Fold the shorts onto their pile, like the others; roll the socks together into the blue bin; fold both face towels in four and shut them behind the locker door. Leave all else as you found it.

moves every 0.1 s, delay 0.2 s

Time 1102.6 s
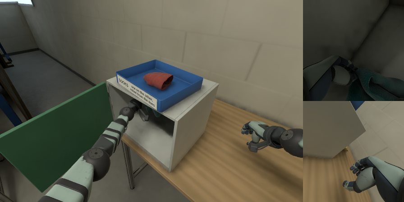C536 R588612339503597526510474596033t512516604i517562605m503562605r489563602e592528247 L496617416548549573473587459001t509463602i519451606m503448606r489456602e454603305 E506536

L489509488498500501500e465486505
L488509486498501501500
L489507485497501502500
L489508485497501502500
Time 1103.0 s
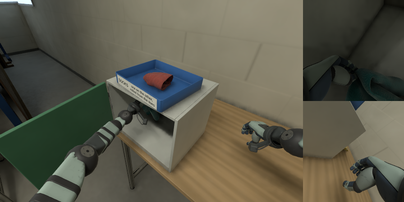C536 R588612339503597526510474596033t512516604i517562605m503562605r489563602e592528247 L494622413546552572472586457001t509463602i519451606m503448606r489456602e442600306 E506536

L489508487498501501500
L490509488497501502500
L490509488497501502500
L490509488497501502500
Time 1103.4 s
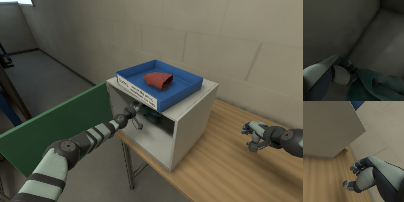C536 R588613339503597526510474596033t512516604i517562605m503562605r489563602e592528248 L489626408546555569469583454001t509463602i519451606m503448606r489456602e431595307 E506536

L491510489497501502500
L491509490497501502500
L491510490497500502500
L491510490497500502500
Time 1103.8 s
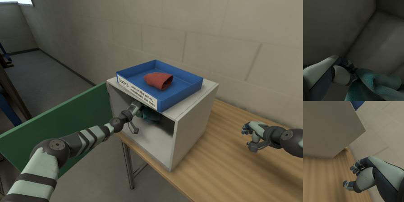C536 R588613339503597526510474596033t512516604i517562605m503562605r489563602e592528248 L485630403545560566466580451001t509463602i519451606m503448606r489457602e425593306 E506536

L491511490497501502500
L492511490497501502500
L492511490497500502500
L492512491496500502500
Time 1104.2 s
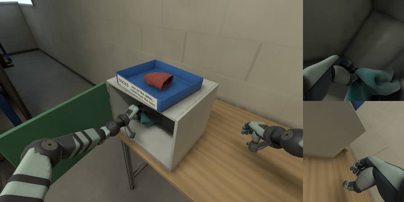C536 R588613339503597526510474596033t512516604i517562605m503562605r489563602e592528248 L482635399544564563463577447001t509463602i519451606m503448606r489457602e420591304 E506536

L493512491496501503500
L492512492497501503500
L493512492497501502500
L493513492496500502500
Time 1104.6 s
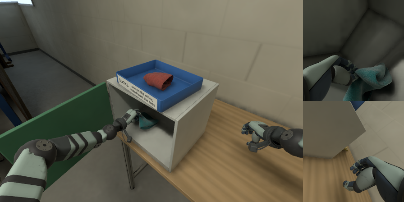C536 R588613339503597526510474596033t512516604i517562605m503562605r489563602e592528248 L478641396542569559460572444001t509463602i519451606m503448606r489457602e417591303 E506536

L494513492496500503500
L494513493496501503500
L494512494496501503500
L495511494496501503500
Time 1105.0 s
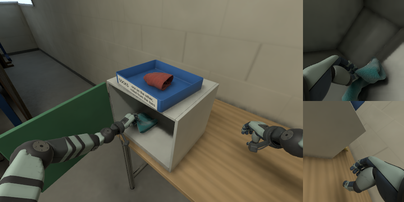C536 R588613339503597526510474596033t512516604i517562605m503562605r489563602e592528248 L475647392539574555457568440001t509464603i519451606m503449606r489457602e415591303 E506536

L497508495497501502500
L498506497498500501500
L498503498499500501500
hold
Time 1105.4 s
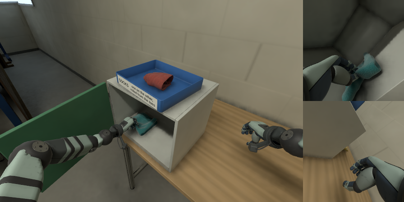C536 R588613339503597526510474596033t512516604i517562605m503562605r489563602e592528248 L473652390537578550453563438001t509464603i519451606m503449606r489457602e415591303 E506536

hold
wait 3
L501500499
L501501500
L501503501
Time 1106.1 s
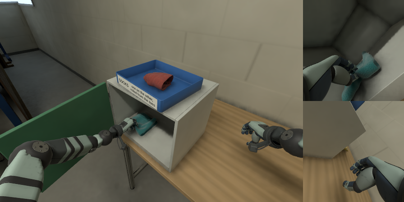C536 R588613339503597526510474596033t512516604i517562605m503562605r489563602e592528248 L473653390537579549453562437001t509464603i519451606m503449606r490457602e415591303 E506536

L501504501
L501504501
L502504501
L502503501
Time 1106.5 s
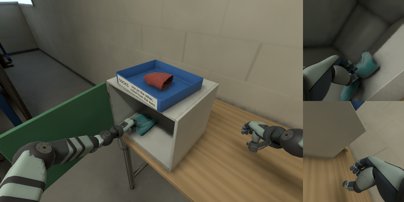C536 R588612339503597526510474596033t512516604i517562605m503562605r489563602e592528248 L473655391537579549453562437001t509464603i519451606m503449606r490457602e416592303 E506536

L501502501
hold
hold
hold
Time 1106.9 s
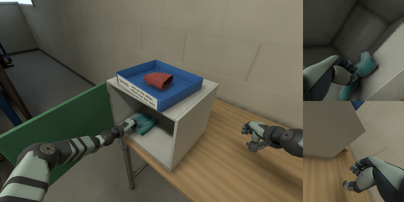C536 R588613339503597526510474596033t512516604i517562605m503562605r489563602e592528248 L474656392537579550453562437001t509464603i519451606m503449606r490457602e418594303 E506536

Lt508471483i498521490m501513494r501503498
Lt506484493i498513495m501509497r500500499
L499501498t504502500i499502499m501502499r500494500
L498500497t504509502i500498500m501500500r500492501
L497499497t504508502m500501499r500493501
L498497497t504510501i500496499m500497499r500492500
L498497496t503505500i500498499m500499499r500497500
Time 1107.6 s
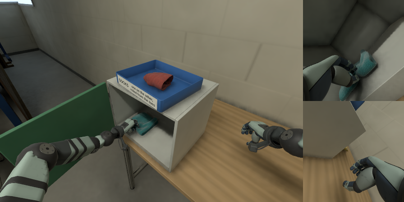C536 R588613339503597526510474596033t512516604i517562605m503562605r489563602e592528248 L474656391537579549453562437009t511470604i518449606m504449606r490451602e417594303 E506536

L498497496t501506500i500495499m500496500r500495500
L498496497t499500500i500498500m500498500r500499500
L498496497t499503500i500496500m500495500r500496500
L498497497t499502500
